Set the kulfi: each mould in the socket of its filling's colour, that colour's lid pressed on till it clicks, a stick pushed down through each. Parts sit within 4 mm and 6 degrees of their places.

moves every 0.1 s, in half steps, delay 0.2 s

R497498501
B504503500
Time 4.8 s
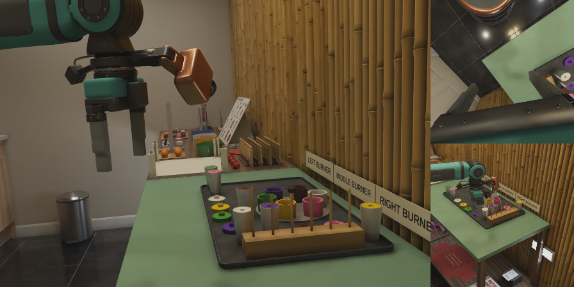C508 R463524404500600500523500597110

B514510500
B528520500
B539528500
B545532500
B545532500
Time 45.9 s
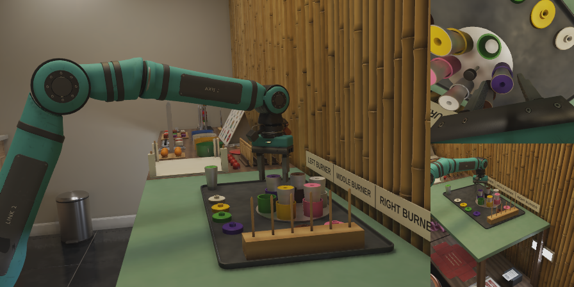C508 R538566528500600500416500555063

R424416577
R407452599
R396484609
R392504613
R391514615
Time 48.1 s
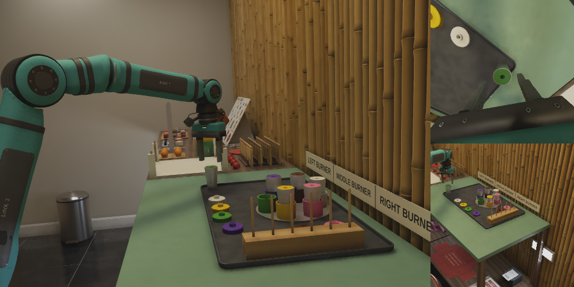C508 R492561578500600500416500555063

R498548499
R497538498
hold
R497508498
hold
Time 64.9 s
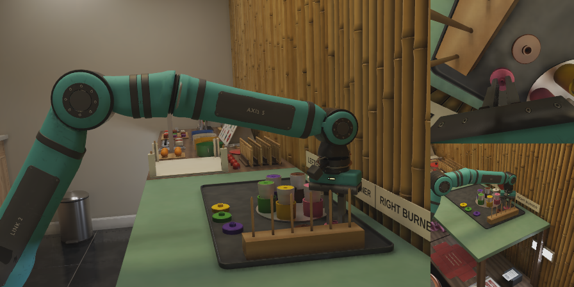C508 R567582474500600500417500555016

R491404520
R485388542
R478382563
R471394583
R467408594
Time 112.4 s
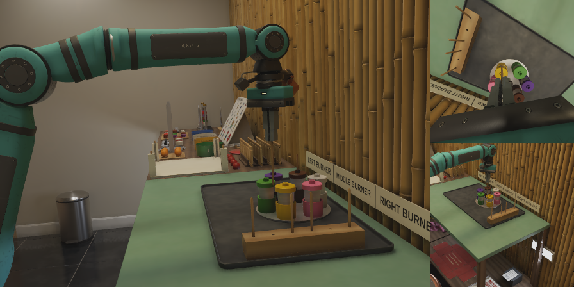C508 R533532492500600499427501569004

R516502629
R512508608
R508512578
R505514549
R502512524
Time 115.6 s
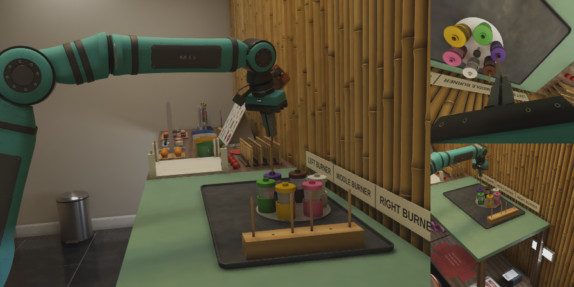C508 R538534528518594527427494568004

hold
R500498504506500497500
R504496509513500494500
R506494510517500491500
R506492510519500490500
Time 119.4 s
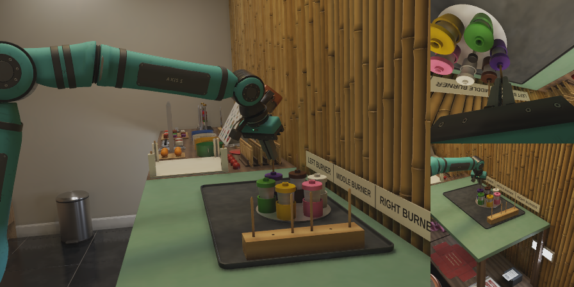C508 R539551528533587536426500567004

hold
hold
R498506499
R498502499497500501523
R500500500
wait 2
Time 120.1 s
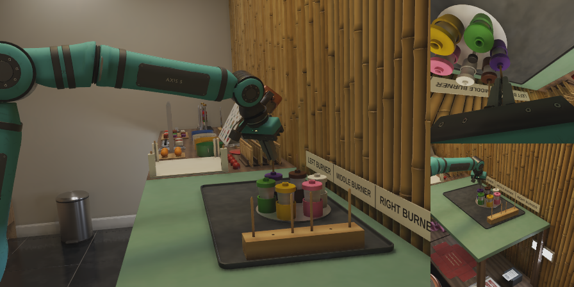C508 R538551528533587536426500567004

R495490497
R496478495
R494460490
R488440461
R479430428
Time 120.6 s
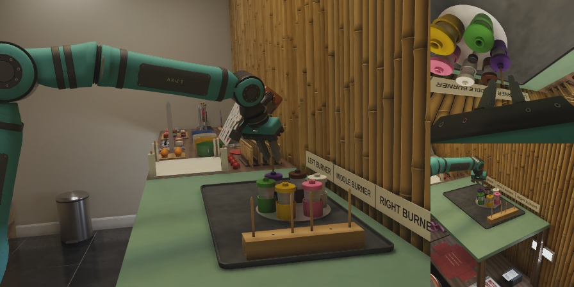C508 R539551528533588535426501567027

R469442388497500505500
R461466363491500508500
R456492346484500516500
R453508340479502520500
R451516336474502525500
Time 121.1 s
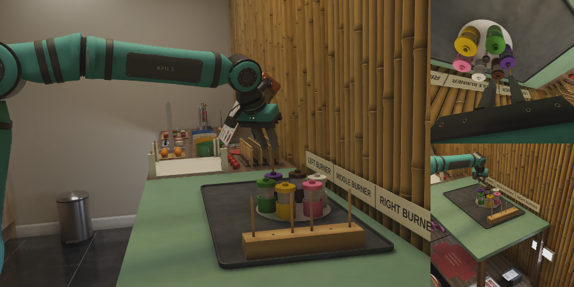C508 R536542517532588534426501567027

R452520334473502526500
R452520334472502525500
R452520334472502525500
R451520336472502525500
R450518338472502525500
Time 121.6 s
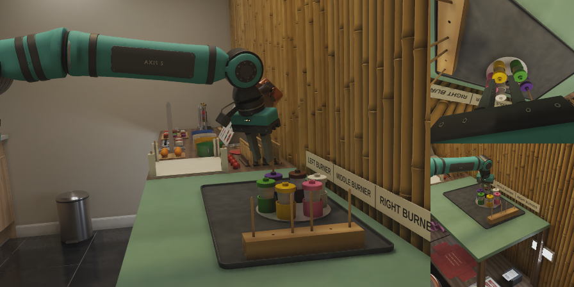C508 R527544485518596520426500568027

R454516350474502525500
R460514369479502520500
R470510400485502514500
R478508430
R486504460
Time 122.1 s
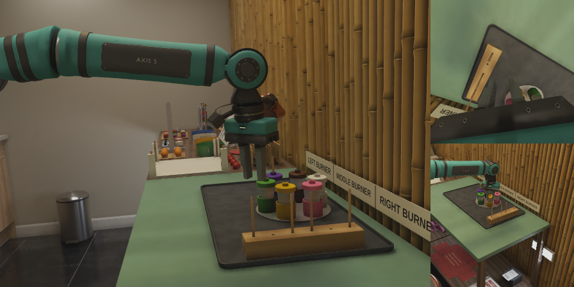C508 R518548456504600504427500569027

R493500480
hold
hold
hold
hold
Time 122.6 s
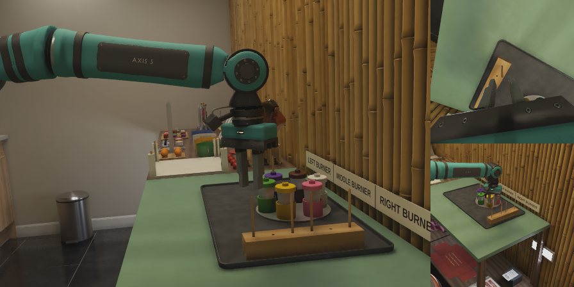C508 R516549447500600500428500569027

R498508499
R498518499
R498538499
R498552499
R498556499
R498552499
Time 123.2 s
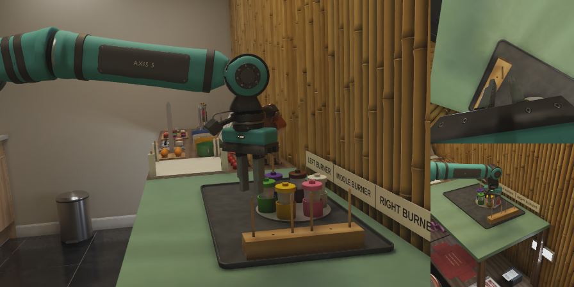C508 R516552447500600500428500569027

R497540501
R497526501
R497514501
R498506499
hold
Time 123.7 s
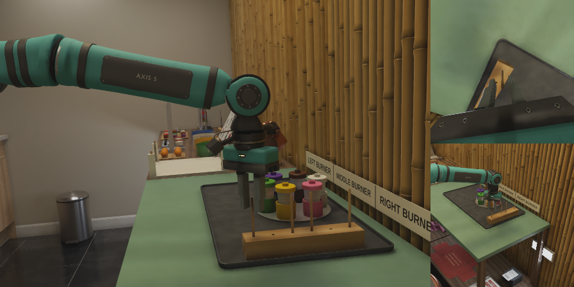C508 R516561447500600500428500569027

R498498499500500500473
hold
hold
hold
R498496499
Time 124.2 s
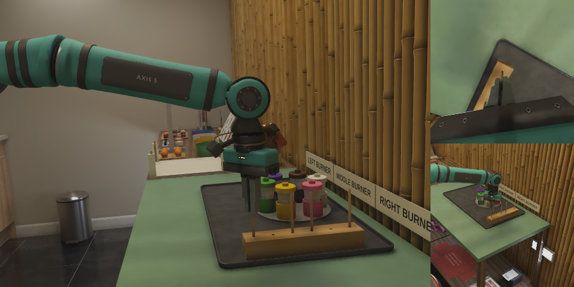C508 R516562447500600500428500569005

R498484499
R498466499
R498432499
R498400503
R501378519
R507374541
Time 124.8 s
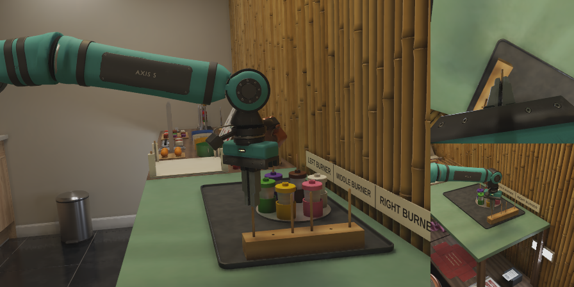C508 R516556447500600500428500569004

R515388571
R520410599
R526434621
R528454633
R529468639
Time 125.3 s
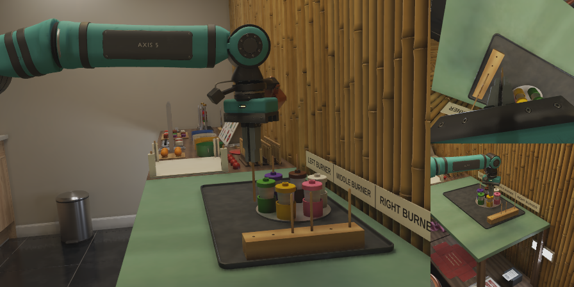C508 R519536457500600500428500569004

R530476641
R529480643
R531482644
R530488641
R528492636
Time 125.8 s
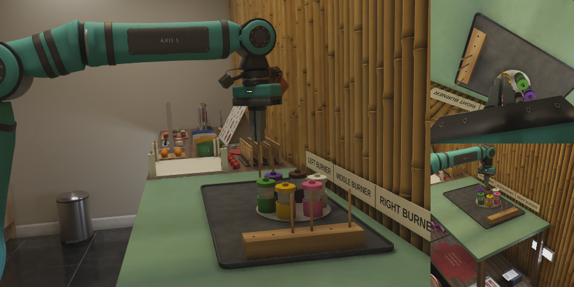C508 R524530481500600499428500569004

R526504621
R520512601
R513520570
R506522542
R501516519
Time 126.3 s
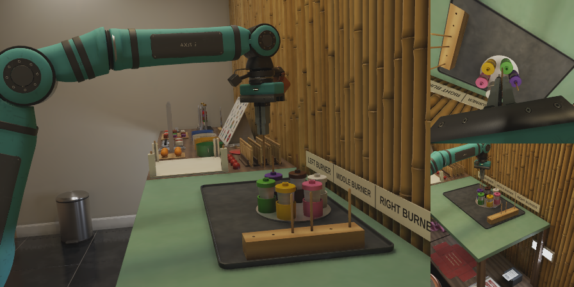C508 R530530507500600499428500569004

hold
hold
hold
R498498499
hold
R498498499
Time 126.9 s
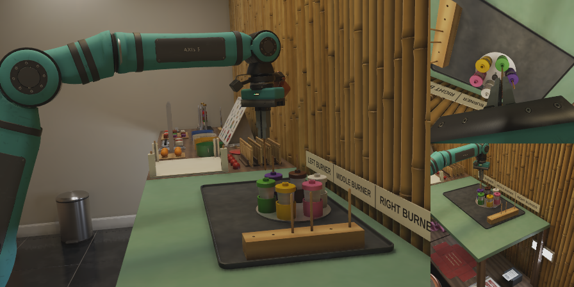C508 R531533511500600500428500569004

R497508498
R497518498
R497532498
R497542498
R497548498
R497552498
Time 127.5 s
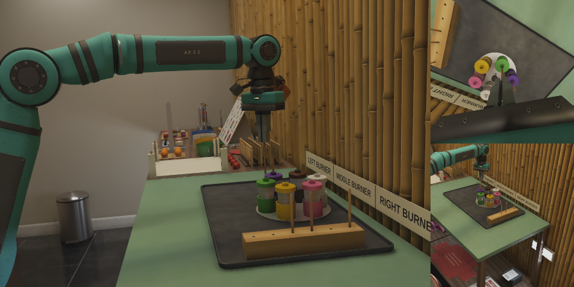C508 R531537511500600500428500569004

R497562498
R498574499
R498582499
R498578499
R498562499
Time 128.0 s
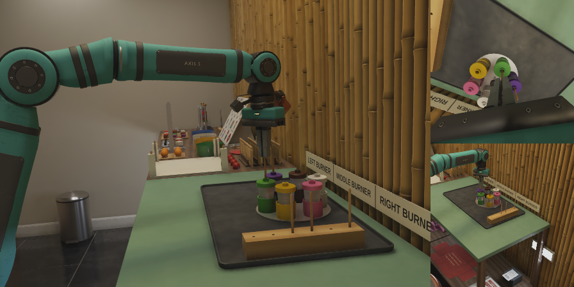C508 R531548511500600500428500569004

R497546498
R497528498
hold
hold
hold
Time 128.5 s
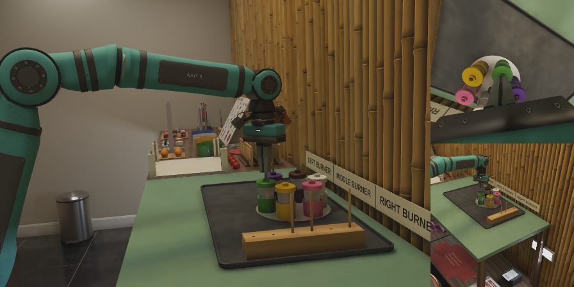C508 R531557511500600500428500569004

R498504499
R498500499500500500523
hold
hold
hold
R498490499
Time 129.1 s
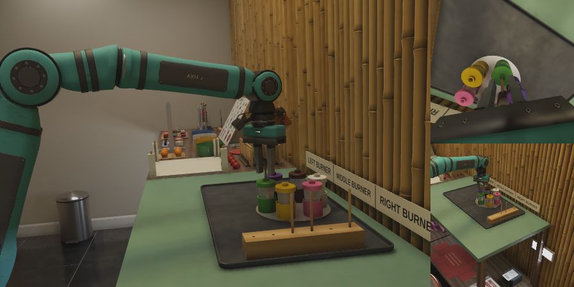C508 R531558511500600500428500569027

R498482499
R499464497
R498434492
R498406478
R502400448
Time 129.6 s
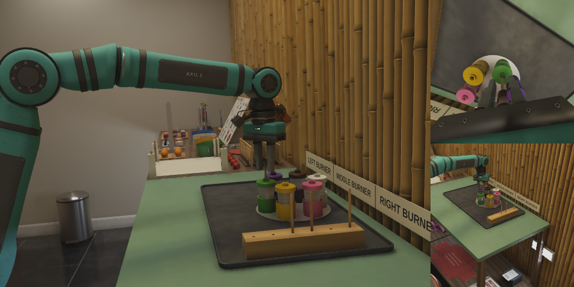C508 R531555511500600500428500569027

R506412413
R509444383
R512472366
R511494359
R511506355
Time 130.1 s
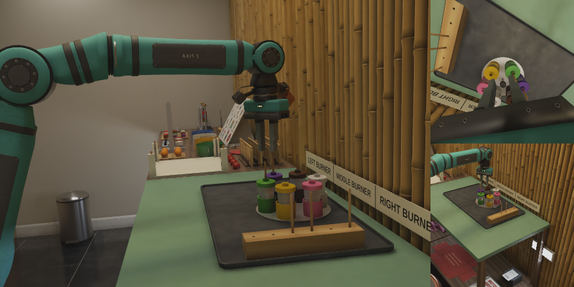C508 R532540498500600500428500569027

R511514355
R511520355
R512522357
R512524362
R510526377
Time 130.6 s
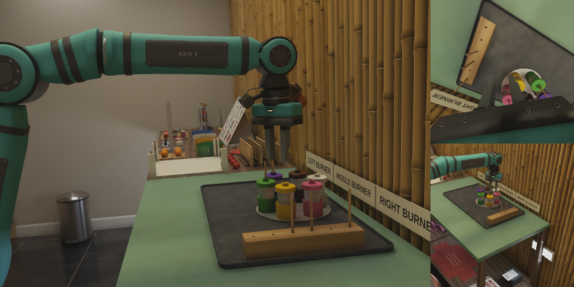C508 R535542472500600501428500569027

R508528397
R505526427
R502522453
R499516474
R498508487
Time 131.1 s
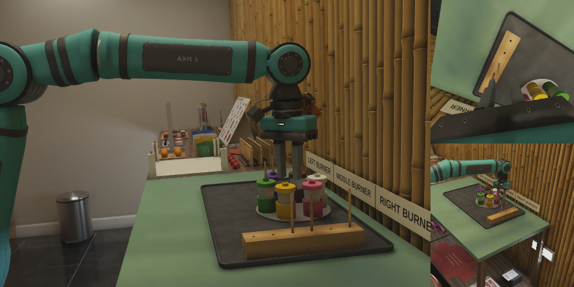C508 R537547451500600500428500569027

hold
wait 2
R498506499
R498518499
R498536499
R498550499
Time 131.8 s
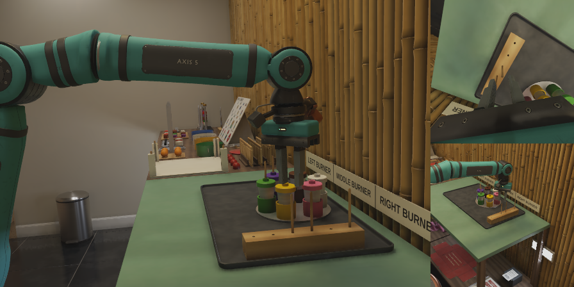C508 R537549449500600500428500569027

R498556499
R497552501
R497540501
R497526501
R498514499
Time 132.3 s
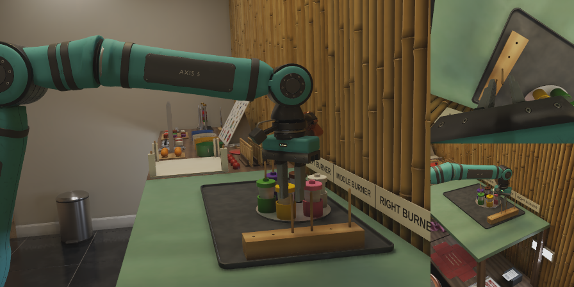C508 R537558449500600500428500569027

hold
hold
R497498498500500500473
hold
hold
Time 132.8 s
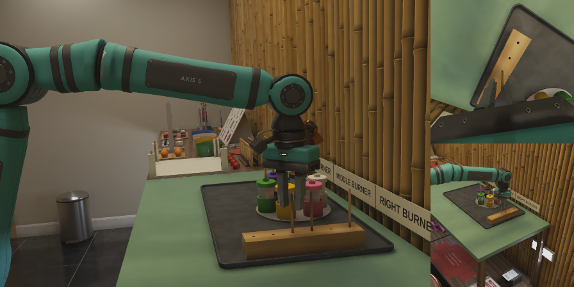C508 R537562449500600500428500569027

hold
R498494499
R498482499
R498462499
R497426501
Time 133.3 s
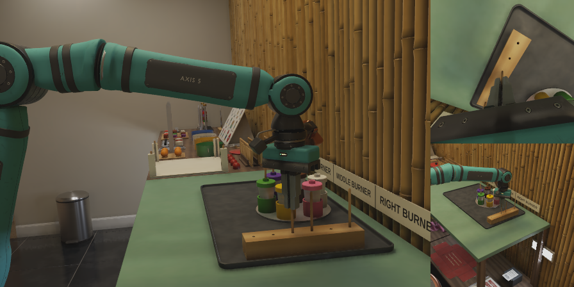C508 R537562449500600500428500569004

R500394504500498500500
R508376523500496500500
R520374546500492500500
R534392577500486500500
R546416602500482500500
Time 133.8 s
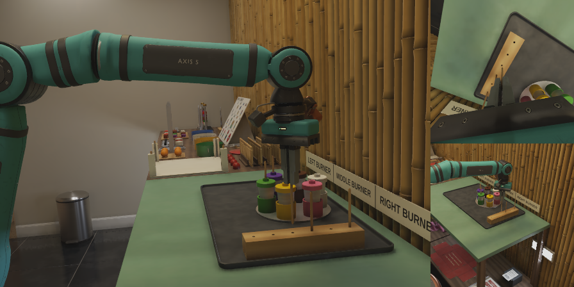C508 R537546450500600500427500568004

R553442622500480500500
R558464632500480500500
R560478638500478500500
R560484640502478501500
R560488640502478501500
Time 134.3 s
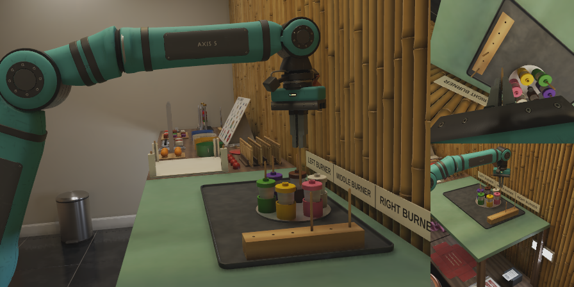C508 R547533470500600499420500560004

R561488639502480501500
R560490638500480500500
R559492635501480498500
R553498622501480498500
R545504604501484498500
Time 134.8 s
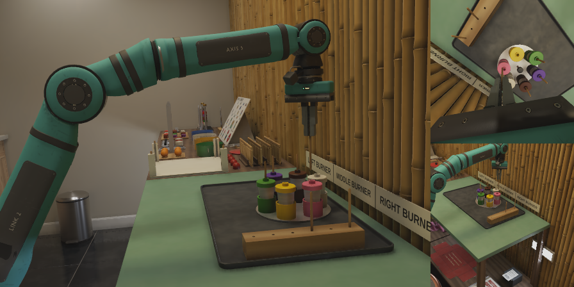C508 R559531497499600499412500548004

R531512575
R521514549500494500500
R508510526
hold
hold
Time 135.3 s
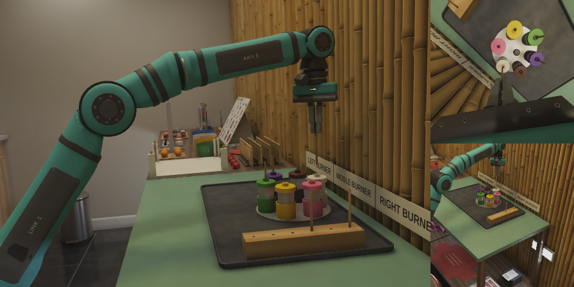C508 R566532513500600499409500540004

hold
R498498499
hold
R498500499
R497508498
R497518498
R495532497
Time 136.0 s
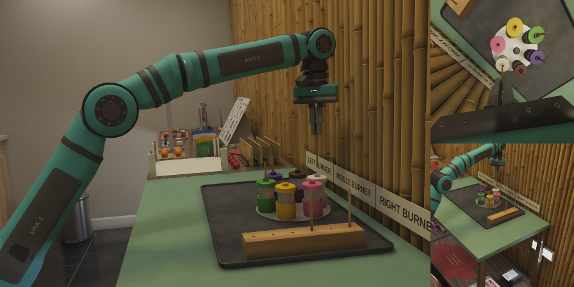C508 R567534515500600499408500540004

R497540498
R497546498
R497552498
R498562499
R498574499
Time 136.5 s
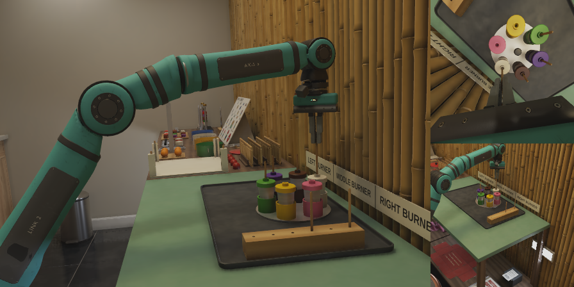C508 R567540515500600499408500540004

R499582497
R499580497
R498564496
R497546498
R497528498
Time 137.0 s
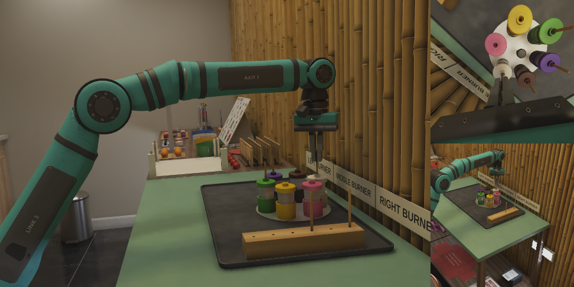C508 R567552515500600500408500540004

hold
hold
hold
R498504499
R498500499500500500523
hold
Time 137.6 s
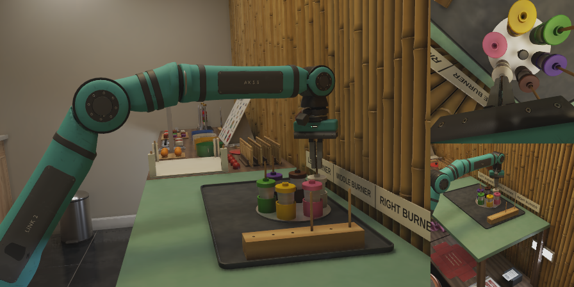C508 R566557515500600500408500540004

hold
hold
R498492496
R499482495
R499468486
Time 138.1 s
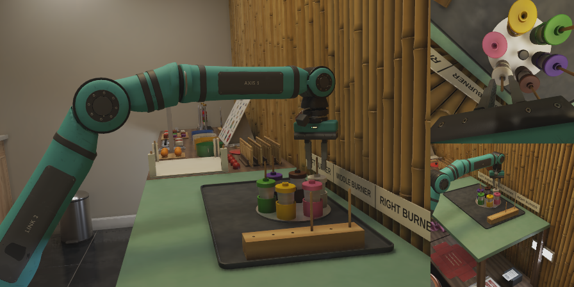C508 R566557515500600500408500540027

R500452456
R500444424
R501448390
R501458369
R501472358500504500500
